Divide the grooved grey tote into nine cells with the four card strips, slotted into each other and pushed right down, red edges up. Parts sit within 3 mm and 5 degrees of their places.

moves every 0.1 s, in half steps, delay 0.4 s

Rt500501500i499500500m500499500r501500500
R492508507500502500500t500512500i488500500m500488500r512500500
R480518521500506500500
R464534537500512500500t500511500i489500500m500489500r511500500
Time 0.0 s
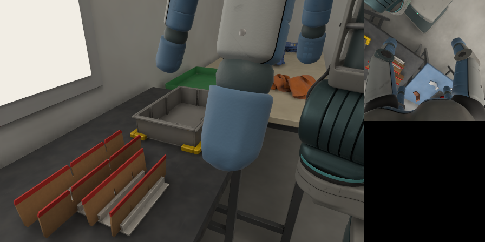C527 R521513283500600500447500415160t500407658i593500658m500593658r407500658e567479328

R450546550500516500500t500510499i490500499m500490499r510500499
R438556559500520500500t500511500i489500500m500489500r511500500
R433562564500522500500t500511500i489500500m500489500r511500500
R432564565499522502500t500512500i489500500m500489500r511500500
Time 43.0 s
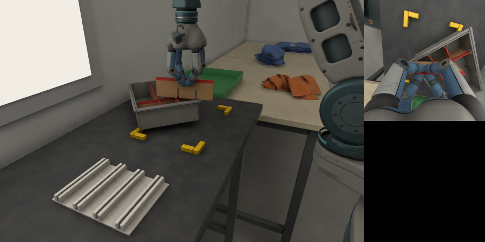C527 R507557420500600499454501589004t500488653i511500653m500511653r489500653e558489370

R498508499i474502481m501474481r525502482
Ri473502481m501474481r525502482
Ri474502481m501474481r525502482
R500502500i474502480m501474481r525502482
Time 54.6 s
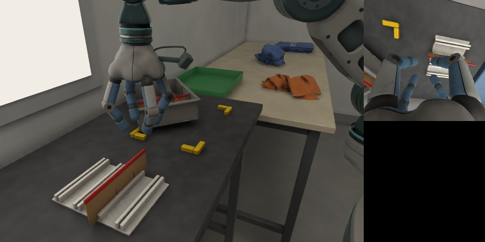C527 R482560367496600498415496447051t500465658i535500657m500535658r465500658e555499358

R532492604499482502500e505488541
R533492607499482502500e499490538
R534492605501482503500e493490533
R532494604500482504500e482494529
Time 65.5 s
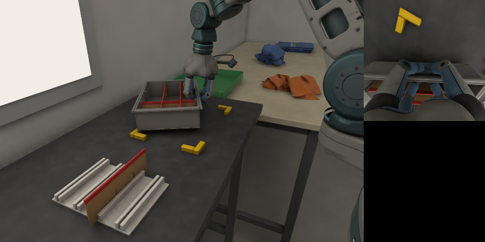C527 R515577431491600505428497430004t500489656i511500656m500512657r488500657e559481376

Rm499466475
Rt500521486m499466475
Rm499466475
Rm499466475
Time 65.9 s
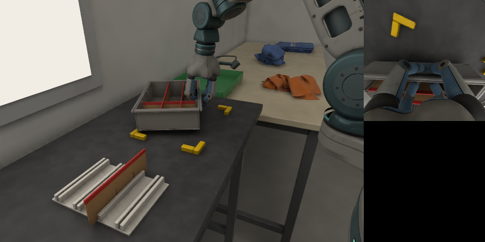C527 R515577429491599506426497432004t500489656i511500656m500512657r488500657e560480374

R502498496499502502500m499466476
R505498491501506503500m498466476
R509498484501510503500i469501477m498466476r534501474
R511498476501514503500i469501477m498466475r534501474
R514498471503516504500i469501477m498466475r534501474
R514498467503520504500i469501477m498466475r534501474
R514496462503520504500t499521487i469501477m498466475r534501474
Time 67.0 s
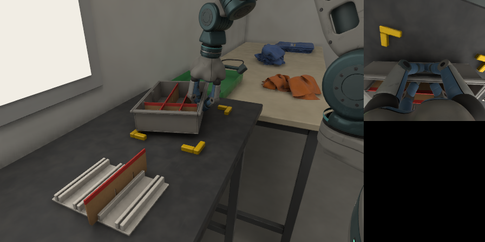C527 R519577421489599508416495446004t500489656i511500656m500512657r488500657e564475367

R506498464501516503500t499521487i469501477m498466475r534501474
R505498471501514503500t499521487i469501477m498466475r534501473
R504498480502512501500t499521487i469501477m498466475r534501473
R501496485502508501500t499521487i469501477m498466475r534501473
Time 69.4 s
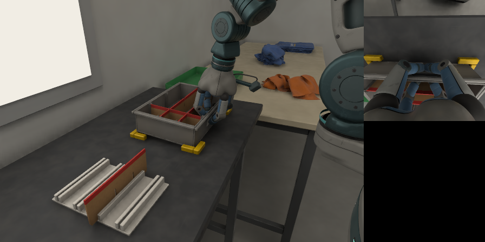C527 R524582407487598513406492466004t500489656i511500656m500512657r488500657e567470356

R498500499498500492500t499520487i470501477m497466474r535501472
R499500502498500492500t499520488i470501478m497466475r535501472
R499498502497500494500t499520488i470501478m497466475r535501472
Rt499520488i470501478m497466475r535501472
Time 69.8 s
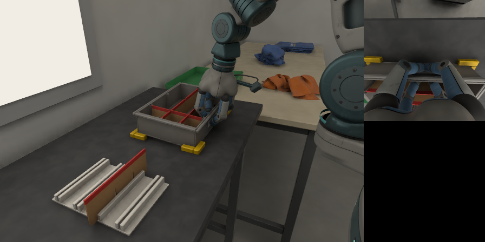C527 R524582407489599512406494466004t500489656i511500656m500512657r488500657e566471357

R500500500499500497500t499520488i470501478m497466475r535501472
Rt499520488i470501478m497466475r535501472
Rt499520488i470501478m497466475r535501472
Rt499520488i470501478m497466475r535501472
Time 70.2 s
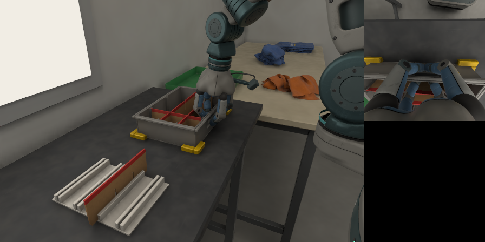C527 R524582407494599510406498466004t500489656i511500656m500512657r488500657e564471358

Rt499511494i484501490m498481489r520501488
Rt500500499i501500500m500499500r501500500
Rt500498500i502500500m500502500r498500500
R500498500t500496500i504500500m500504500r496500500
Rt500490500i510500500m500511499r490500499
Rt500482500i521500500m500521499r479500499
Rt500482500
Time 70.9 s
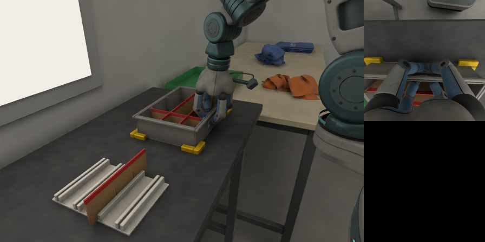C527 R524582407495599510406498466008t500487657i514500657m500513658r486500658e564471358

Rt500489500i511500500m500511500r489500500
Rt500497501i503500501r497500501
Ri499500501m500499501r501500501
hold
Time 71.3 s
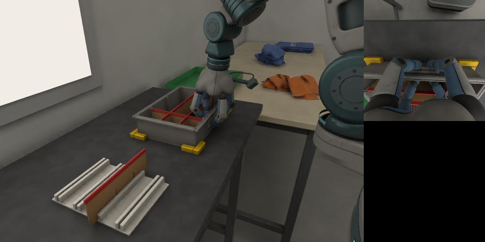C527 R524582407495599510406499466040t500471657i530500657m500529657r470500657e564471358

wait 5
R500502500
hold
hold
hold
R504488497
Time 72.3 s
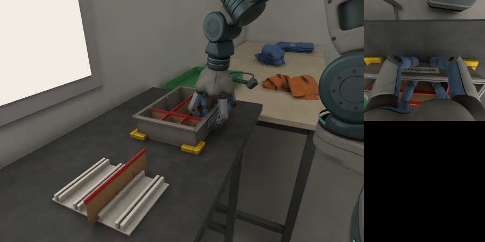C527 R524582407495599510406499466045t500468658i532500658m500532658r468500658e564471358

R506474497
R505462498
R501452498
R490436490
R478428474498500499500
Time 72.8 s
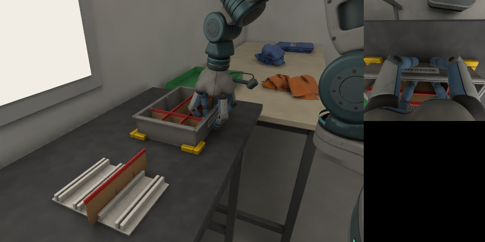C527 R524580407495599510406499466045t500468658i532500658m500532658r468500658e565471357

R457452449495500497500
R439484428t500504500i496500500m500496500r504500500
R427502417495500497500t500507498i490500497m500490497r510500497
R427506412495500497500t500504500i496500500m500497500r504500500
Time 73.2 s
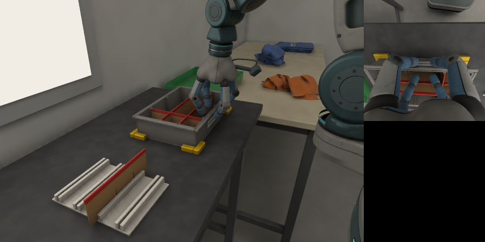C527 R524569405495599510406498466045t500468658i532500658m500532658r468500658e569469350

R429508413495500497500t500509496i487500495m500487495r513500495
R429508413t500499501i502500501m500502501r498500501
R427508412496500498500
R427506412495500497500
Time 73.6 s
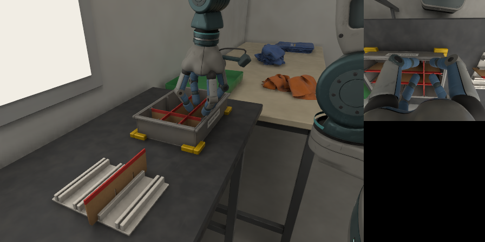C527 R511565390497600507406499467035t500472657i527500657m500527657r473500657e563469344

R428508415494500499500
R430508416496500500500
R438506425496500500500
R446504436
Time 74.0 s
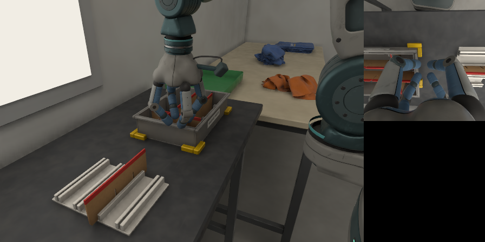C527 R496567371499600504406500467034t500473657i526500657m500526657r474500657e553470339

R460504456496500498500
R474502468
R488502484
R496500495
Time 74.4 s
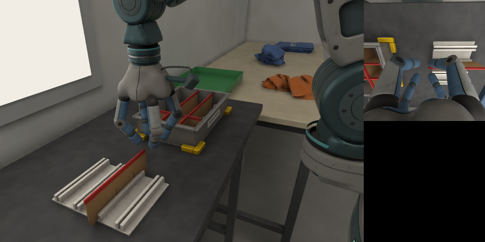C527 R483568355500600501406500467036t500472658i527500657m500527657r473500657e544472334

hold
hold
R496504491
R491508479
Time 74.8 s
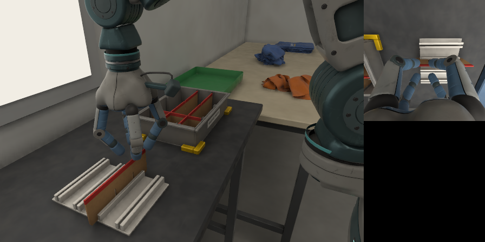C527 R478569349501600500406501467036t500472658i527500657m500527657r472500657e540473332

R483512464
R480516457t500501500m500499500
R485524465t500505498i494500498m500494498r506500498
R489530478t500504499i496500500m500496500r504500500
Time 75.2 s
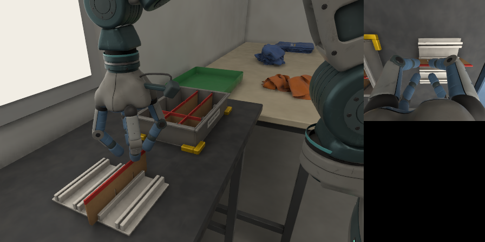C527 R477570347501600500406501467036t500472658i527500657m500527657r472500657e540473332

R494528490t500505498i493500498m500493498r507500498
R499522497t500512495i483500492m500483492r517500492
Rt500502499i496500498m500495498r504500498
R502504501t500508497i487500494m500487494r513500494
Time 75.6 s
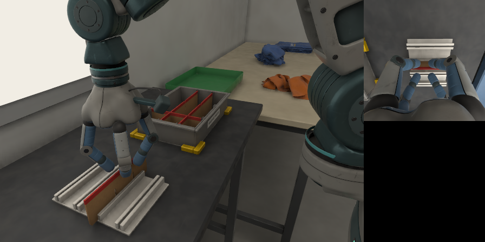C527 R474574340501600500406501467029t500476657i524500656m500524656r476500656e535475329

R500500500t500496503i504500503m500504503r496500503
Rt500503499i494500498m500494498r505500498
Rt500509495i484500491m500485491r515500492
Rt500517489i475500483m500475483r524500483
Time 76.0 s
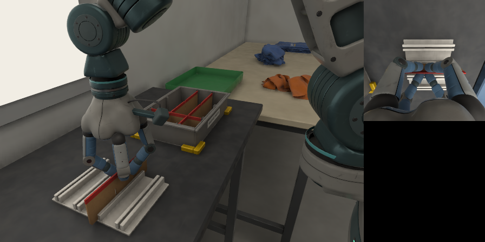C527 R474577340501600500406501467013t500482654i515500653m500514653r485500653e534475329

Rt500513491i477500484m500478484r522500485
Rt500510494
hold
R500492500
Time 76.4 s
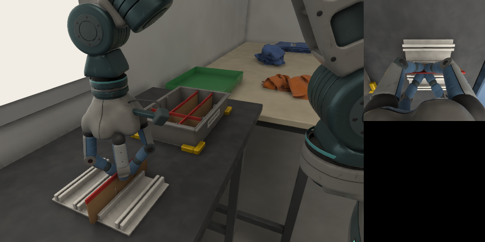C527 R474577340501600500406501467005t500487652i512500652m500511652r489500652e534475329

R500480500
R500460500
R500444500
R500438500500502500500
R500440500
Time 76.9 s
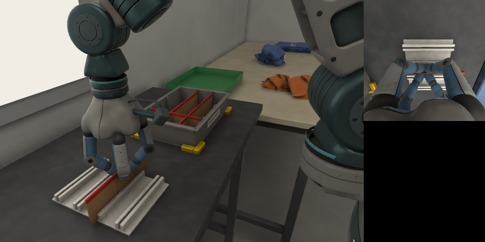C527 R474576340501600500406501467004t500487652i512500652m500511652r489500651e535475329

R500452500
R500464500
R500478500i478501485r520501486
Rt500509495i478501485r520501486
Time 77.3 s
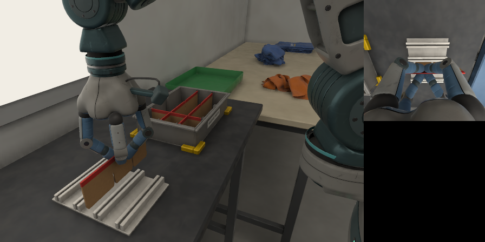C527 R474565340500600500405500468004t500487652i512500652m500511652r489500651e540472328

Ri478501485r520501486
Ri478501485r520501486
Ri478501485r520501486
Ri478501485r520501486
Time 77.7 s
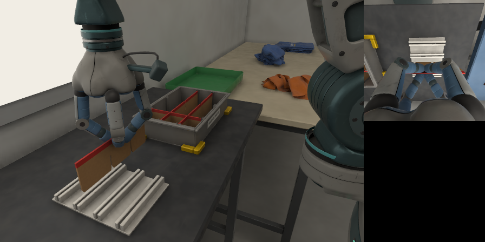C527 R474558339501600500405500468004t500487652i512500652m500511652r489500651e541472327

Ri478501485r520501486
R501498503i478501484r520501486
R508496518500508500500i478501484r520501486
R516492538500520500500i478501484m500479485r520501486
R527488563500532500500i478501484r520501486
R534486580500542500500i478501484r520501486
R539488592500548500500i478501485r520501486
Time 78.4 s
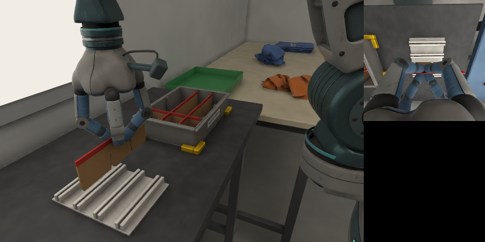C527 R474558341501600500405501470004t500487652i512500652m500511652r489500651e542472328

R542492598500550500500i478501485r520501486
R544496599500550500500i478501485r520501486
R544498599500550500500i478501485r520501486
R542500598500550500500i478502485r520502486
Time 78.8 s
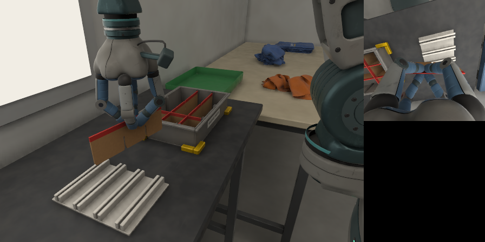C527 R480555356500600500400500497004t500487652i512500652m500511652r489500651e546471333

R542502598500550500500t500508496i478502485r520502486
R542502598503552499500i478502484r520502486
R544500599503552499500i478502485r520502486
R542500598500550500500i478502484r520502485
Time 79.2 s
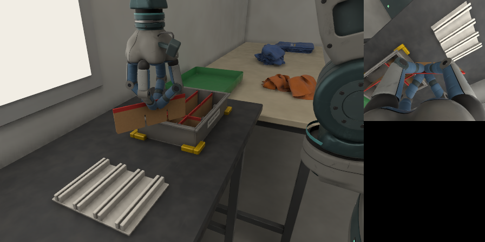C527 R489555377500600499406500533004t500487652i512500652m500511652r489500651e549471341

R543502601500550500500i478502484r521502485
R542504598502550501500i478502484r521502485
R541506596502550501500i478502484r520502486
R537510586502544501500i478502484r520502486
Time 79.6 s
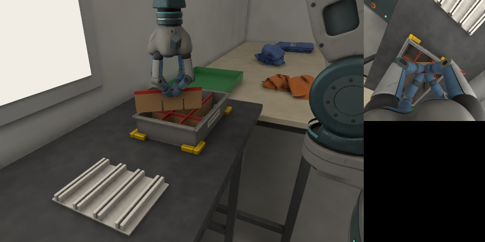C527 R498555397500600499424501565005t500487652i512500652m500511652r489500651e550473351

R531514572500538500500i478502484r520502486
R522514551500528500500i478502484r520502486
R514512533502518501500i478502484r520502486
R507510517503510499500i478502484r520502486
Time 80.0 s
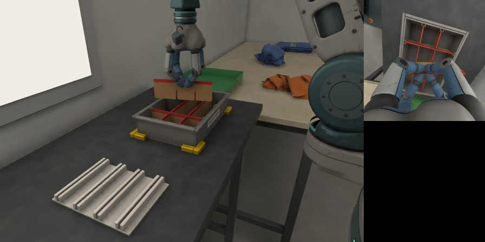C527 R506556417500600499451501587005t500487652i512500652m500511652r489500651e550477362

R503510506i478502484r520502486
R500508500i478502484r520502486
Ri478502484r520502486
R498502499i478502484r521502486
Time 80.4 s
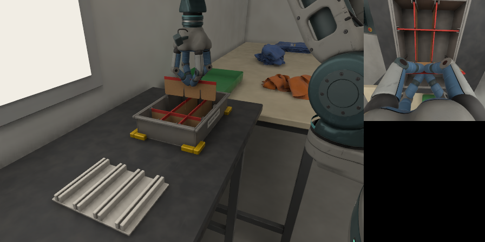C527 R510559425500600499465501594005t500487652i512500652m500511652r489500651e551480368

Ri478502484r521502486
Ri478502484r521502486
Ri477502484r521502486
Ri477503484r521503486
